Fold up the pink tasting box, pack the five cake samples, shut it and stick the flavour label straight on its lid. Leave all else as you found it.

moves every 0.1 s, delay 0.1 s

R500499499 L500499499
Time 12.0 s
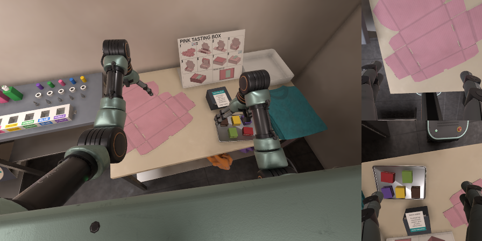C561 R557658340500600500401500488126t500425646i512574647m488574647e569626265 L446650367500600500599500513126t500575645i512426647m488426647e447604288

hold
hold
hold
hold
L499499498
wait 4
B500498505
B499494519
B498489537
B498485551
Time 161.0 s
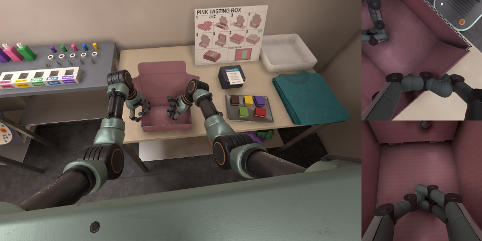C560 R486683361447585498493499600000t500497642i512498644m488497638e536614289 L455674356523597495433512427015t500533638i512522597m488480649e445612281

L495501504495480501500m500509496
L495501503496481501500m500515494
L496501503497485501500
L497500503
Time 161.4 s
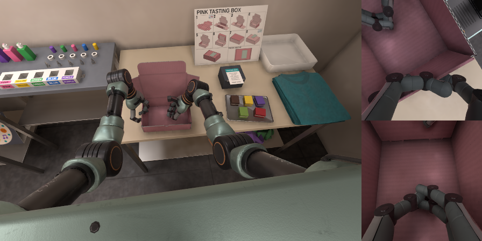C560 R485683361446584498493499600000t500497642i512498644m488497638e536614289 L454674357523597493451506413020t500535638i512522597m488476648e443611282

hold
hold
L497500503502497495500
L497502503504500490500
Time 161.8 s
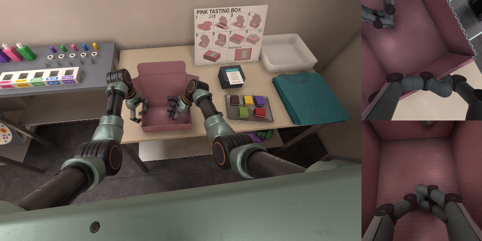C560 R485683361446584498493499600000t500497642i512498644m488497638e536614289 L454674357523597492453504412020t500536638i512522597m488476648e443611283

L497504502504501489500
L497507502504501491500
L498511502m500513495
L498515502501499498500
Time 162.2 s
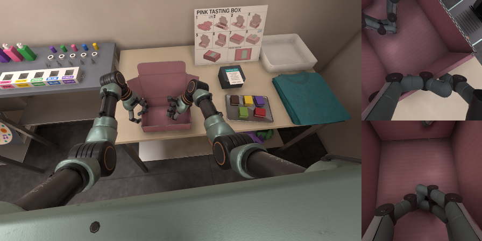C560 R485683362446584498493498600000t500497642i512498644m488497638e536614289 L454674357536593495449515415019t500536638i512522597m488478647e439612282

Rt500521487 L497519502i500501502m500513495
L497522501i500501505
L496522500
L496522500
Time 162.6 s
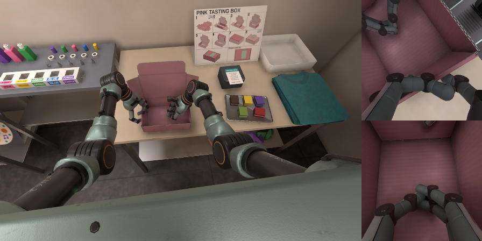C560 R485683363446584499494498600000t500497642i512498644m488498638e535614291 L454675359536593495448516416020t500539638i512523593m488481646e438611284

L496522500500498497500
hold
L495520499
L495515499
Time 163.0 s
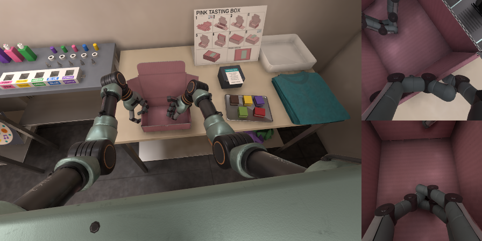C560 R485683363446584499494497600000t500497642i512498644m488498638e535614291 L454675359535593496448516416020t500540638i512523593m488482646e438611285

L495509499499498495500
L495503499500498494500
L494499499500499493500
L494500500501499491500
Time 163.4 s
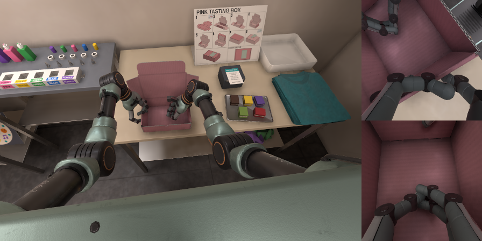C560 R485683362446584498493498600000t500497642i512498644m488497638e536614289 L454674358537593496449517416020t500539639i512523595m488481646e438612282

L493503500501500490500i500499500m500512495
L494507501i500498498
L494512501500499497500i500498497m500513495
L494515501t500493499i500499498
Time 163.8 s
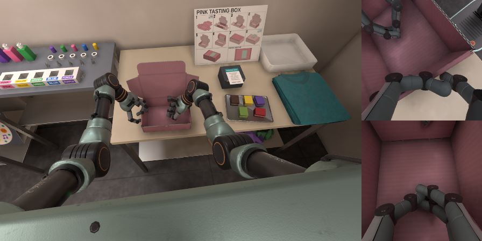C560 R485683362446584498493498600000t500497642i512498644m488497638e536614289 L454674357546589496450523417019t500537639i512521597m488481647e434612282

L495516500t500495499i500501502m500513495
R502520493 L495515500t500494499i500502505m500513495
hold
hold
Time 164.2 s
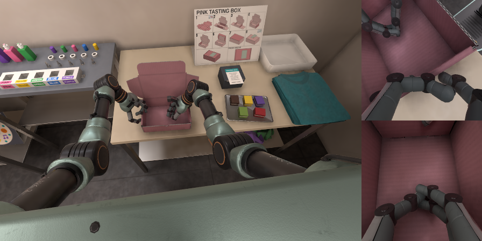C560 R485683362446584498493498600000t500497642i512498644m488498638e536614290 L453675358547588497450524417016t500535639i512522592m488483645e434611283

L496515499i500498508
L496518499499499501500i500496511
L496520498i500494513
L497521498499499501500i500493514
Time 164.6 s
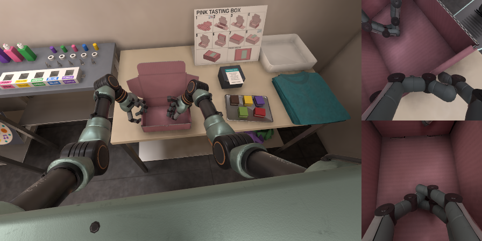C560 R485683362446584498494498600000t500497642i512498644m488498638e536614290 L453676359547588497449524418014t500535638i512524592m488484644e434611284

L497521498
hold
hold
L497521498498499502500
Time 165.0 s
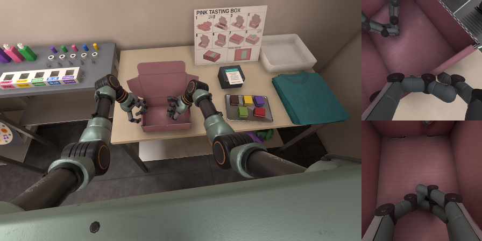C560 R485683363446584499494498600000t500497642i512498644m488498638e536614291 L453676359545589498448524418013t500534638i512523592m488484644e434611284

L498520499498499504500
L498520499497498505500
L498519499497498505500i500498509
L499519499498499506500i500497511
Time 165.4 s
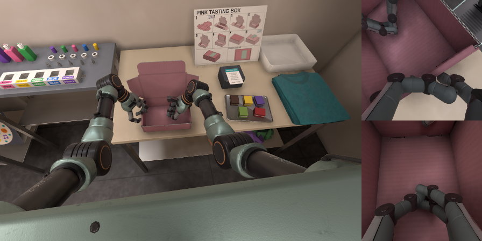C560 R485683362446584499494498600000t500497642i512498644m488498638e536614291 L453676359541591497447521418012t500533638i512523590m488484644e436611284

L499518498498499506500i500495513
Li500494514
hold
hold
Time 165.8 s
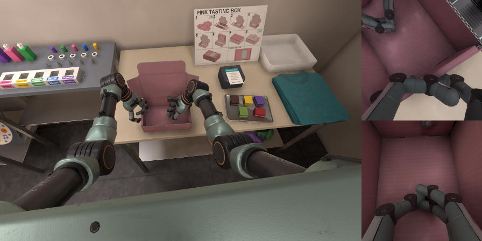C560 R485683362446584498493498600000t500497642i512498644m488498638e536614290 L453677359535594496446517418011t500532638i512524588m488484644e438611284

L499517497499501501500
L499518497500502502500
L500518497500503503500i500497511
L500518497500504502500i500494514
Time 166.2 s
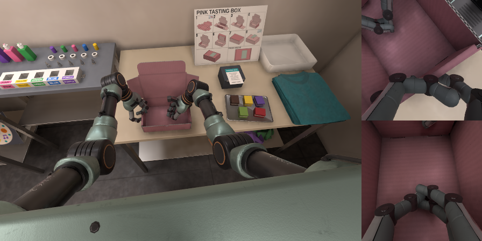C560 R485683362446584498493498600000t500497642i512498644m488498638e536614290 L453677359535594496444517419010t500532638i512524587m488485644e438611284

L501518496500504502500
L501518496501504502500
Li500494515
Li500494515
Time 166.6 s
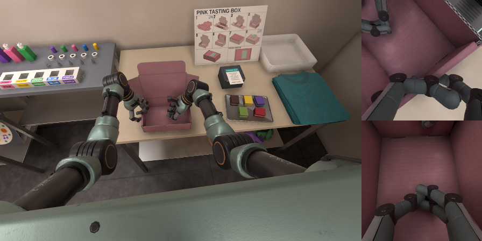C560 R485683362446584498493498600000t500497642i512498644m488498638e536614290 L454677359532595496438518423008t500530638i512523585m488487644e440611284

hold
hold
L503510495500506504500
L505502494502513508500
L506497494504520505500
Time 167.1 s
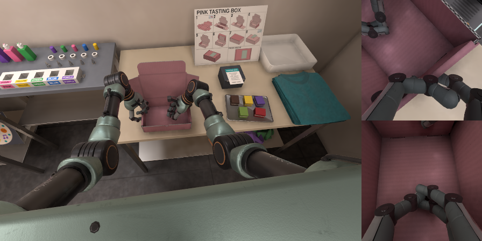C560 R486683362447585498493498600000t500497642i512498644m488497638e536614290 L454676358528596495433516427009t500530638i512522587m488487644e441611283

L506491494506525499500i500498510
L503483496507525497500i500500508
R502519493 L500474499506520497500i500502503
R502510492 L497470499504513497500i500502499
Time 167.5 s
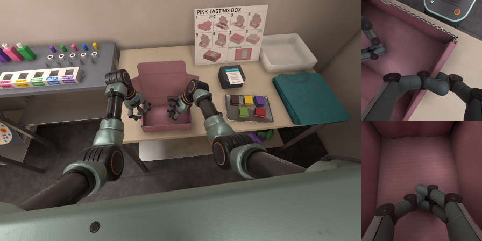C560 R485683361446584498493499600000t500497642i512498644m488497638e536614289 L456670355526596495414521454006t500530638i512520600m488494641e444613280

R500501501500500500500 L500508502499496501500i500502497
hold
Rm500492498 L503512499498496501500
Li500500499
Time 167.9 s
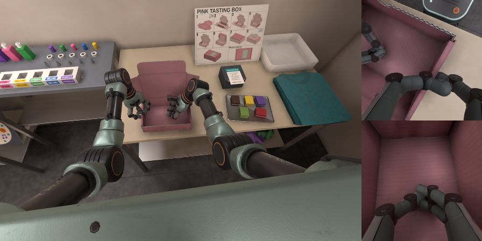C561 R486683361447585497493499600000t500497643i512498644m488496639e536614287 L456671355526597495414521453005t500530638i512522598m488494641e445614277

hold
R500502497m500492497 L499495497501502499500
R501500495 L497477495503506498500
R502494493 L492464492503506497500
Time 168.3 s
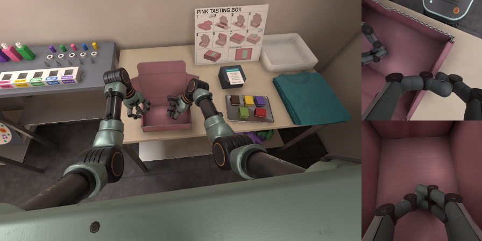C561 R486683361447585498494499600000t500497643i512498644m488497640e536615287 L455669354527596495413522455005t500530638i512522598m488494641e445614277

R503482493m500491496 L484468491501494496500
R505469497501500499500 L475479490498480496500
R509461498 L469486490495470496500
R513460499500499498500 L466489490494466496500
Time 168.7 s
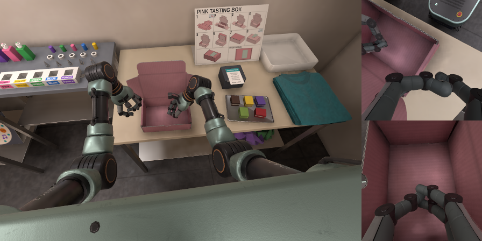C561 R487674359447585498494498600000t500497643i512498644m488497640e536617283 L448657351532595500422526443005t500530638i512522598m488494641e439617273

R519463498500497496500 L466490490495465497500
R524467498501494494500 L471491490495469497500
R531473495503490492500 L483494494497481498500
R537481494506486489500
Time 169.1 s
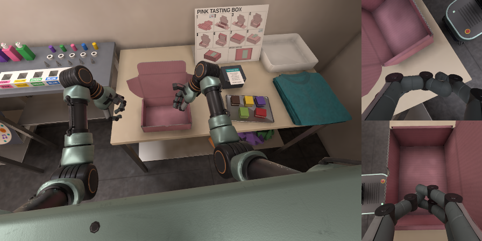C561 R496659358453588497488497599000t500497643i512498644m488497640e538618282 L435653347534594509457523413005t500530638i512522598m488494641e427620267

R546489492508481486500
R551495491510478483500
R553498490511476482500 L501499499
R549499490510478483500
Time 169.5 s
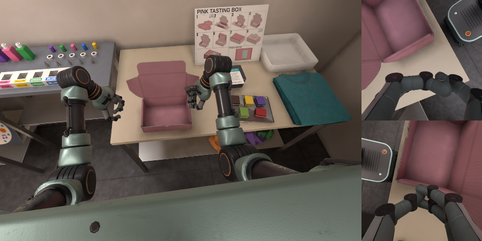C561 R516655355474596499460490591000t500497643i512498644m488497640e541619280 L434653347534594509459523412005t500530638i512522598m488494641e425620266

R528500494506487490500
R510500498
hold
hold
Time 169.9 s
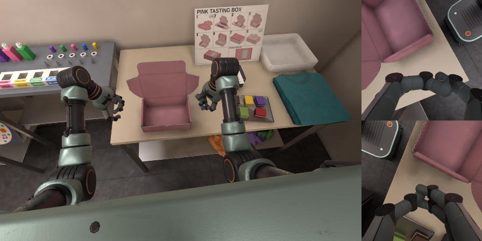C561 R526655354485599503444489582000t500497643i512498644m488497640e544622277 L434653347534594509459523412005t500530638i512522598m488494641e425620266

hold
hold
L501498497
L501497496
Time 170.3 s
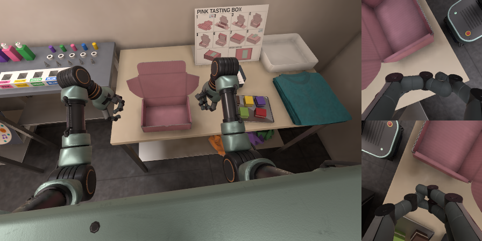C561 R526655354485599502445490583000t500497643i512498644m488497640e544622277 L435653347534594509459523412005t500530638i512522598m488494641e425620266

hold
hold
hold
B499499503
B497498514
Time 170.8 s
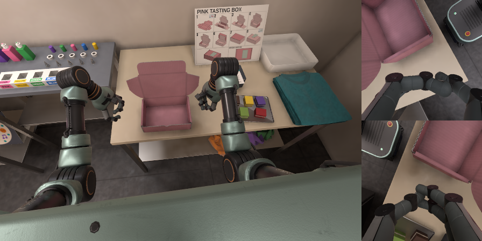C561 R526655354485599502445490583000t500497643i512498644m488497640e544622277 L435652347534594509459523412005t500530638i512522598m488494641e425620265

B493495531
R500499497500500499500 B489493547
B486491559
B485490567
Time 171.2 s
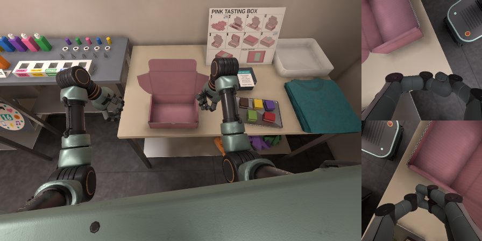C561 R526655353486599502445490583000t500497643i512498644m488497640e545622276 L435652346534594509459523412005t500530638i512522598m488494641e426620267

B484489571
B485489567
B487491558
B490493545
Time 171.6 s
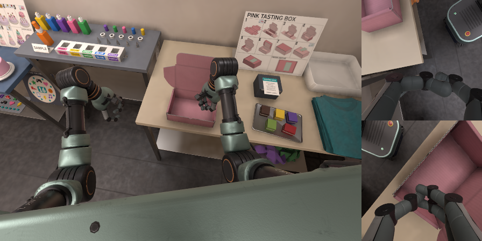C561 R526655354486599502444490583000t500497643i512498644m488497640e545622277 L435652347534594509459523412005t500530638i512522598m488494641e426620268

B493496529
B497498513
R501499500
hold
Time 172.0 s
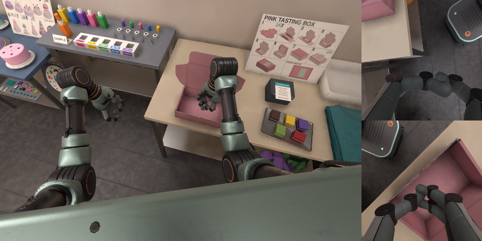C560 R526655354486599502444490583000t500497643i512498644m488497640e544622278 L435652347534594509459524412005t500530638i512522598m488494641e425620266

hold
hold
hold
hold
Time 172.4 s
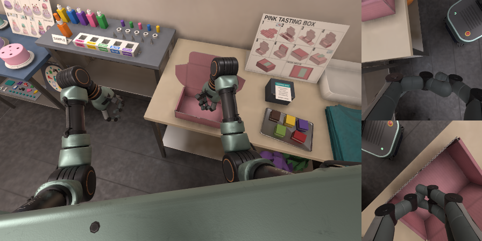C561 R526655353486599502444490583000t500497643i512498644m488497640e544622277 L435652347534594509459523412005t500530638i512522598m488494641e425620265

hold
hold
R525501495500496499500t500520487i500485491m500492496
R549502490500492498500t500507494i500498497m500504501
R561503487501490498500t500483502i500516502m500524506
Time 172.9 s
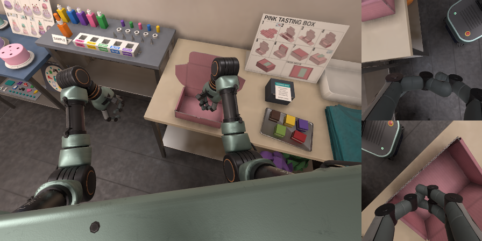C561 R530655353487599502443491581000t500497643i512498644m488497640e547622277 L435652347534594509459523412005t500530638i512522598m488494641e426620265

R562503487500490498500t500469503i500531503m500531507
R561503487500490497500t500470503m500535506
R559502488500490497500t500479501i500525501
R559503488500490497500i500514500m500512500
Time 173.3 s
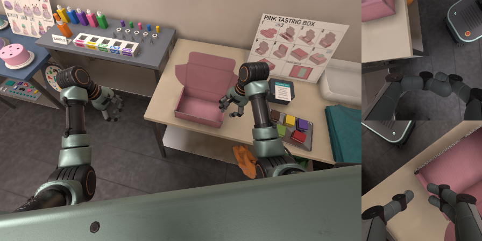C561 R555657348490599501431492572033t500473646i512522647m488523647e571623273 L434652347534594509459523412005t500530638i512522598m488494641e425620266

R559503488500490497500
R561503487500490497500
R560502487501491498500
R559502488501491498500
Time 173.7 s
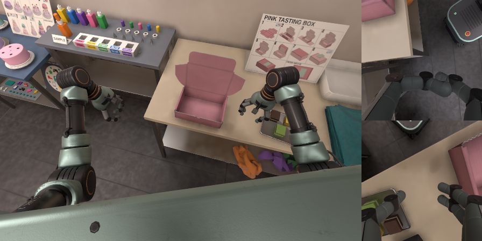C561 R580658343494600500421496561054t500464645i512535647m488535647e597616266 L435652347534594509459523412005t500530638i512522598m488494641e425620265

R560503488500490497500
R559503488500490497500
R556503488500491497500
R544508490501493498500
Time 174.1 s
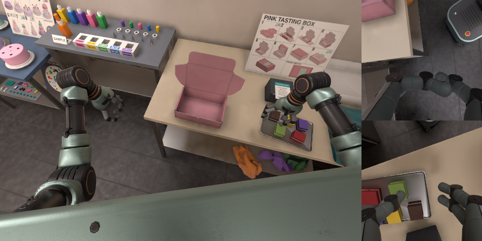C561 R605660338498600499413498549054t500464645i512535647m488535647e617601259 L434652347534594509459523412005t500530638i512522598m488494641e425620266

R530513493501495499500
R514510495500497499500
R504503498
hold
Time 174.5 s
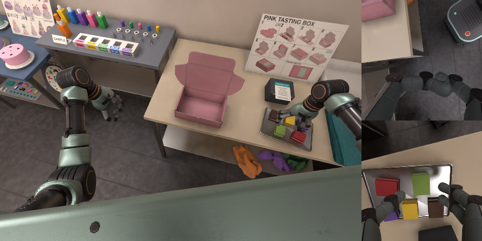C561 R619664335499600500409500542054t500464645i512535647m488535647e622594257 L434652347534594509459523412005t500530638i512522598m488494641e425620266

R499498499
R499500499
R501511500
R501523502
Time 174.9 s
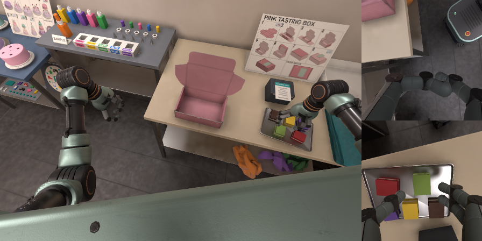C561 R620665335500600500409500542054t500464645i512535647m488535647e622595257 L434652347534594509459523412005t500530638i512522598m488494641e425620266

R501528503
R501526502
R501522500
R500517499
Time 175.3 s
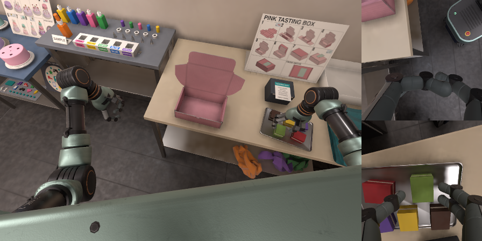C561 R620675337500600499409500542054t500464645i512535647m488535647e615602259 L434652347534594509459523412005t500530638i512522598m488494641e425620266

R499510498
R499503498
hold
hold
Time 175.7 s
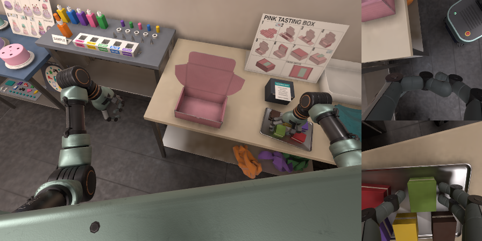C561 R621681337500600500409500542054t500464645i512535647m488535647e613605259 L434652347534594509459523412005t500530638i512522598m488494641e425620266

hold
hold
R499497499
hold
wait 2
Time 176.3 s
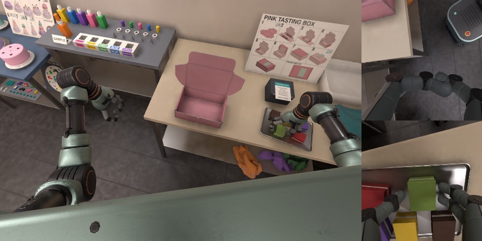C561 R620680337500600500409500542054t500464645i512535647m488535647e613605259 L434652347534594509459523412005t500530638i512522598m488494641e425620266

Rt500505500i500495500m500495500
hold
Ri500495500m500495500
Rt500505500i500495500m500495500
Ri500494500m500495500
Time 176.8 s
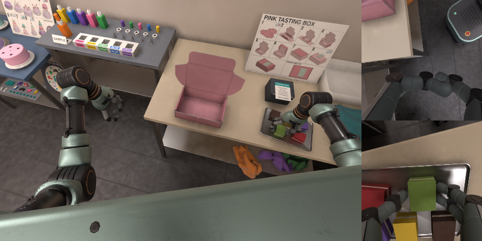C561 R620680337500600500409500542045t500468645i512531647m488531647e613605259 L434652347534594509459523412005t500530638i512522598m488494641e425620266

Rt500505500i500494500m500495500
Rt500504500i500494500m500495500
Rt500502499i500498499m500498499
Rt500505499i500496499m500496499
Rt500509498i500494498m500494498
hold
Rt500510498i500493498m500493499
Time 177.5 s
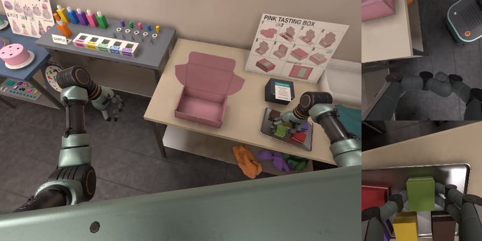C561 R620680337500600500409500542038t500472645i512527647m488527646e613605259 L434652347534594509459523412005t500530638i512522598m488494641e425620266

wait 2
R499478499t500509498i500492498m500493498
R498458500
R491453501500499500500
R481462502
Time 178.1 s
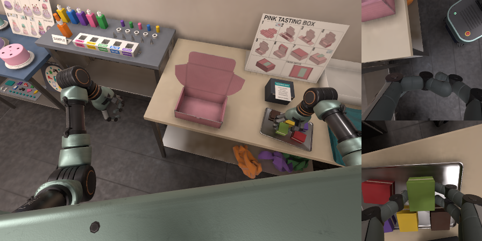C561 R620672337500600500409500542038t500472645i512527647m488527647e617600258 L434652347534594509459523412005t500530638i512522598m488494641e425620265

R465474506500498500500
R451485511500497500500
R440493513500497500500
R437497514500497500500
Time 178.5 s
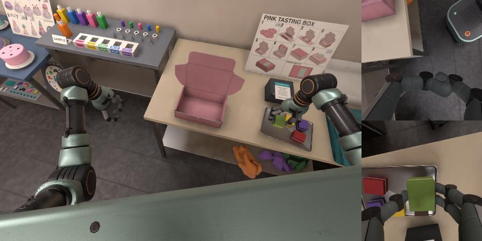C561 R607661340500600500408500539038t500472645i512527647m488527646e615602261 L434652347534594509459523412005t500530638i512522598m488494641e425620266

R436498513500497500500
R435498514500497500500
R435498515500497500500
R437498517500497500500
